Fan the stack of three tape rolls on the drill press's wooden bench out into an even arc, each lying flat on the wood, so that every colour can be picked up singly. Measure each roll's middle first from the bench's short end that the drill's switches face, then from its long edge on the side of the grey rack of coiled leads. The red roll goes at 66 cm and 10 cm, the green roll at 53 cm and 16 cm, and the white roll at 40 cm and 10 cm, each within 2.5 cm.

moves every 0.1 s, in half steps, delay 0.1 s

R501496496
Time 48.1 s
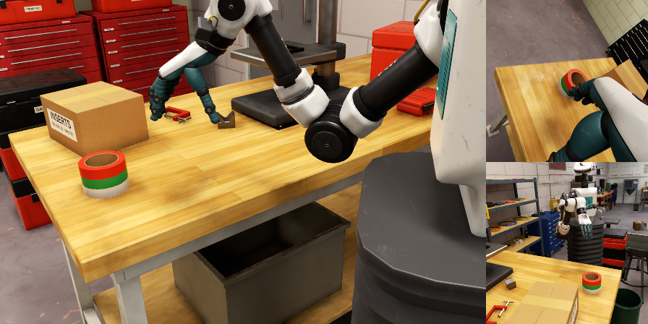C525 R470565447500600500404500528096t515488623i521606624m504606625r487607622l472604602e541579454

Rt500499499i500502499
Rt500492497i500509496m500505498r500503499
Rt499485492i500515491m500514492r500509495l499505497
Rt501480487i500522485m500516489r500515490l499511492
Rt501483487m500515488r500517488l498518484
Rt499490491i500510491l499514487
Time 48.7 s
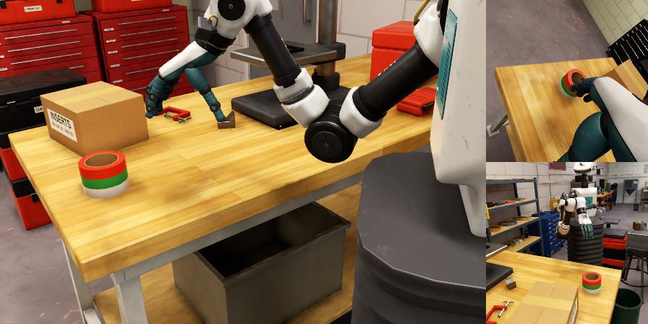C525 R470565447500600500404500528096t515478619i521615620m504615621r487612619l471607601e541578454

Rt500495495i500505495m500508493r500508494
Rt500498497r500506495l499504495
Rt500501500i500499501m500501500r500502498l500501499
R496500501499502501500t500508507i500488509m500489509r500494505l502495505
R486504508497504503500t500509508i500497502m500499500r500495504l501497503
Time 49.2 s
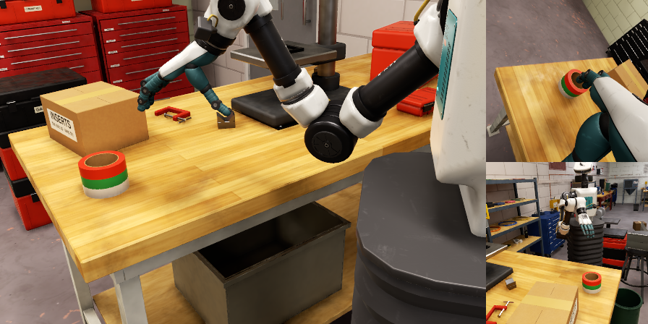C525 R470565447500600500404500528096t515464607i521630607m504629609r487630606l470623586e541578454

R467512521491508503500t500510506i500495502m500498500r500494504l501497504
R446520534486512506500t500502501i500496503m500496504r500494504l501497503
R426528548479518507500i500498503m500497504
R412534556477520508500i500499502m500496503l500497503
R403538562479520510500t500500501i500497502m500497502
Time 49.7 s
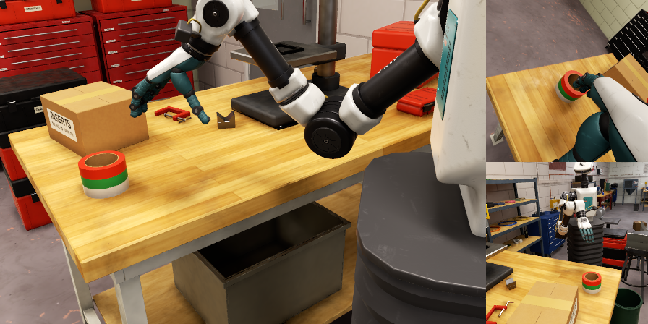C525 R460569453497600491407500536096t515473614i521621614m504622616r487620613l472616594e541577456

R402540563482518513500t500501501m500497502
R402542563484518513500t500502501
R402544560487518513500t500504502i500497502m500498501
R403546556489518511500t500515506i500491504m500494502
R403550553491518511500t500503501i500499500m500499500
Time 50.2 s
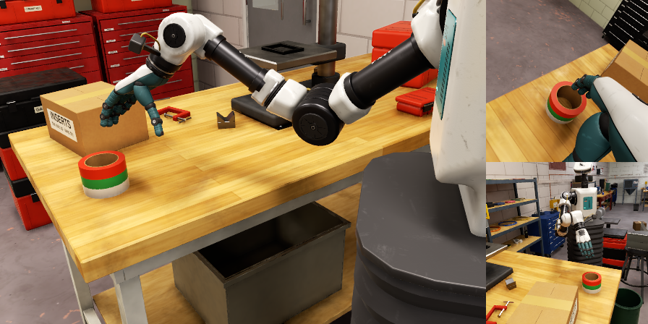C525 R439578466488597477412500548096t515474615i521618616m504619618r487619614l471615594e535570458

R411548549491518511500t500498499i500503499m500501500
R420544545491520514500t500493497
R440532533493518513500
R462520521494516508500
R482506510497510506500
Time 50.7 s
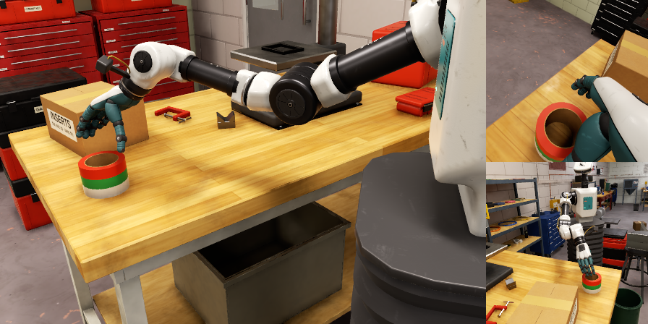C525 R416591479475592471421498561096t515477616i521618617m504618618r487619614l471615594e524559458

R493500501
hold
hold
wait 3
R504494496
hold
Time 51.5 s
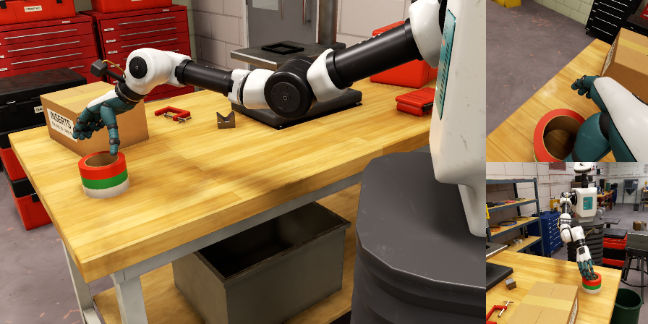C525 R413592481471591471424497565096t515476616i521618617m504618618r487619614l471615594e523557457

R504494496
hold
hold
R503504497
R501516499
R503534500
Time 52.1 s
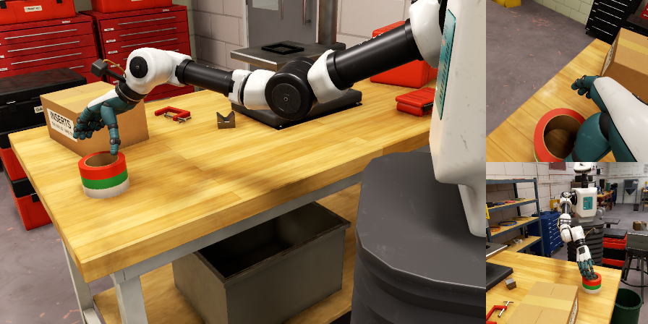C525 R413592481471591471424497565096t515476616i521618617m504618618r487619614l471615594e523558457

R503544500
R503542500
R503528500
R503512497
hold
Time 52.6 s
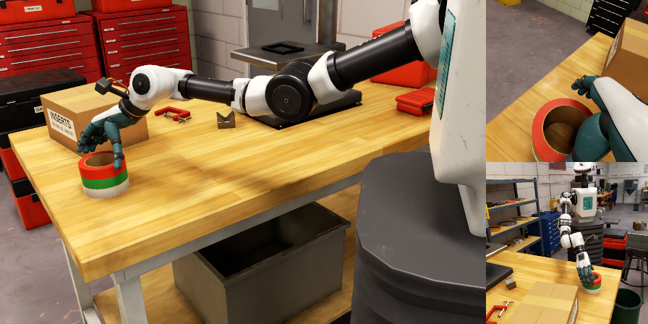C525 R413601481472591471424497565096t515476616i521618617m504618618r487619614l471615594e523558457

hold
hold
hold
R501498499t500507505i500487507m500488507r500489507l500489508
R501500499t500511507
Rt500511506i500487507m500488506r500488506l501489507
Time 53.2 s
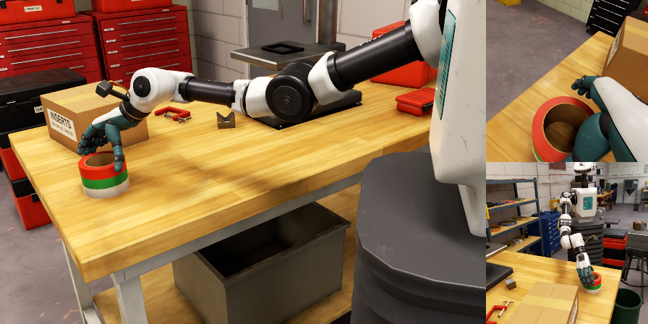C525 R413603481471591471424497565096t515477617i521616618m504616620r487617615l471614596e523558457

Rt500509504i500489503m500488502r500488502l501491506
Rt500513502i500490501m500489500r500489501
Ri500493501m500489500r500488500
Rt500505502i500499501m500501500r500495500l500497502
Rt499515505i500495502m500499500r500498500
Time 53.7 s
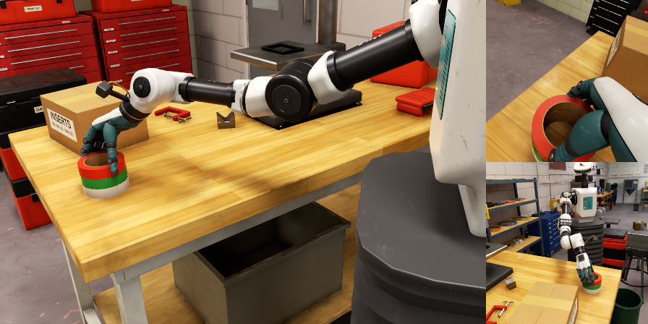C525 R413603482471591471424497565096t516487621i521599625m504600625r487599621l472599605e523558457

R503490497t498524506i500489502m500496500r501497501
R503482497t498525505i500487502m500493501r501496501
R503466497t498525504i499484501m500490500l500498501
R501456499i499484502
R503456497t500523503
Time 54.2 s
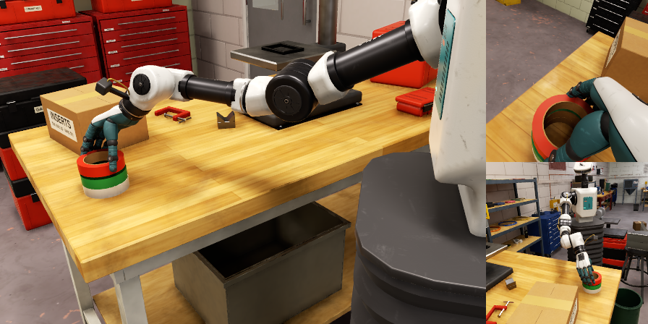C525 R413601481471591471424497565094t515492624i521599625m504601625r487599621l472596606e523558457

R503466497t500524504i500486502
hold
R500490497
hold
hold
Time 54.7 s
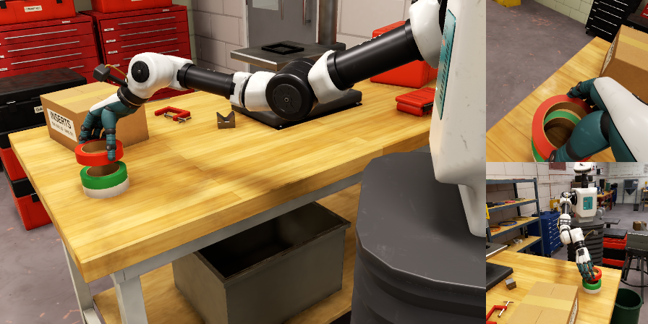C525 R413595482471591471424497565094t515490624i521598625m504600625r487598621l472595607e523558457

hold
R514496500
R530496507500504500500
R556498517500508500500
R579500523500512500500
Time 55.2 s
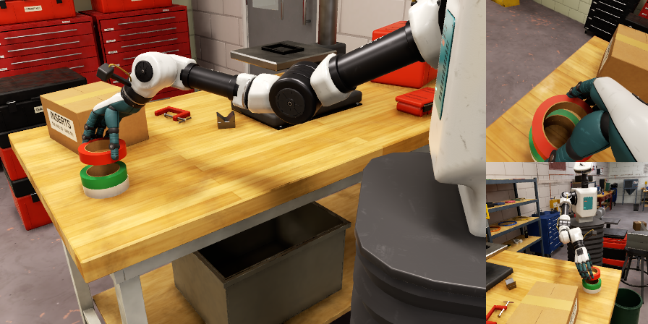C525 R416595483471591471425497566094t515490624i521598625m504600625r487598621l472595607e525560458

R600502530500516500500
R611502536500520500500
R619502538500524500500
R620502536500526500500
R619500535499530499500
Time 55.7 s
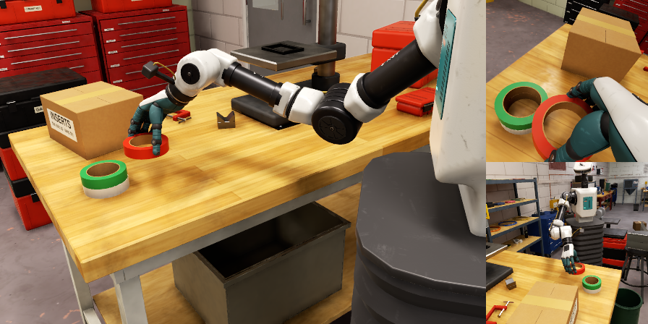C525 R441596491466591477436496577094t515490624i521598625m504600625r487598621l472595607e546574465

R619502538499532499500
R617502539499536499500
R618502540500538500500
R613500538500542500500
R607500535500542500500
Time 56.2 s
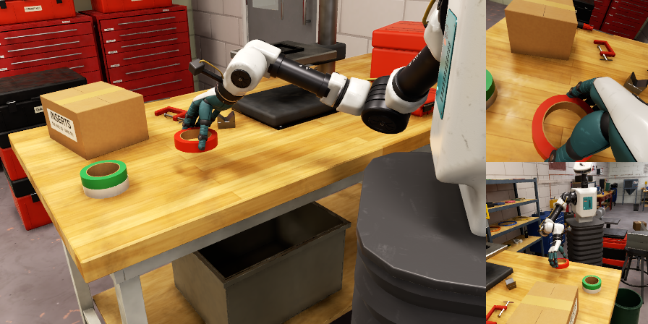C525 R466597500461591485458497591094t515490624i521598625m504600625r487598621l472595607e573574477

R599502532500544497500
R592502530500544497500
R587500529500544500500
R583500527500544500500
R579500526500544500500
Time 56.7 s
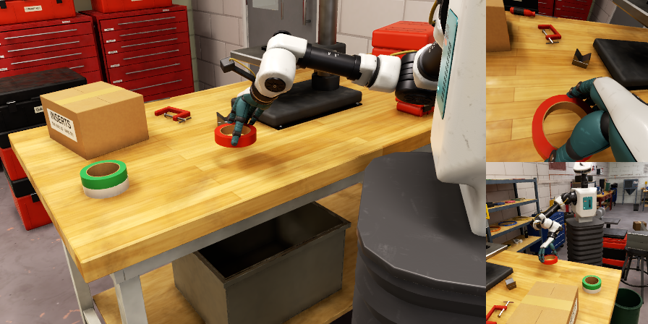C525 R491598509459591501495497600094t515490624i521598625m504600625r487598621l472595607e591563486

R575500525500544497500t500523504i499486502m500491501
R572500525501544499500
R569500525500544500500
R568500523500544500500
R566500522499544499500
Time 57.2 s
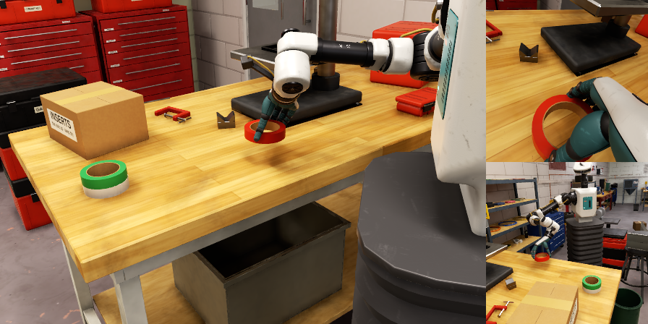C525 R508599515461591514528497596094t515490624i521598625m504600626r487598621l472595607e599553491

R566500519500542497500
R565500520501542499500
R565500520500542500500
R566500522500544500500
R569504522499544499500
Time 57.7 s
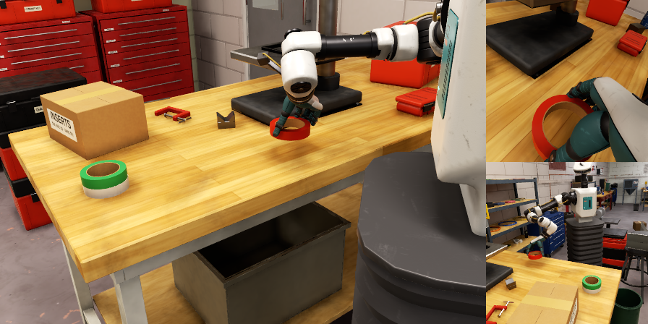C525 R526600522469591528562497578094t515490624i521598625m504600626r487598621l472595607e602545494

R569514522499544499500
R565528520500542500500
R559542517501540499500
R541554510500528497500
R521558504499516499500
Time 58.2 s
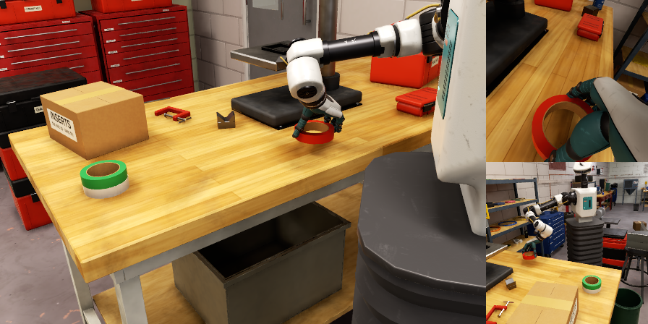C525 R540605527480591536584497555094t515490624i521598625m504600626r487598621l472595607e604540494

R506544500500506500500
R500526497
R499510499
hold
R499498499
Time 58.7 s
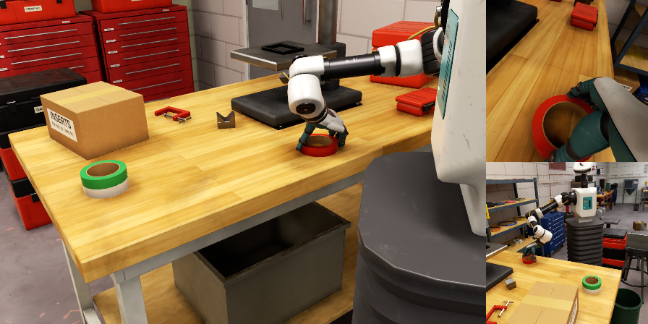C525 R543615528483591537588497548094t515490624i521598625m504600626r487598621l472595607e604550491

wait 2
Rt499511502i499493501m500496500r501498500
R499498499500498500500t499500500i500499500m500499500r500500501
Rt500498499i500502500m500502500r500502500l500502499
R500496497t500497499i500505500m500505500r500504500l500504498
R500484497501498499500t500493496i500511496m500512497r500510498l500511494
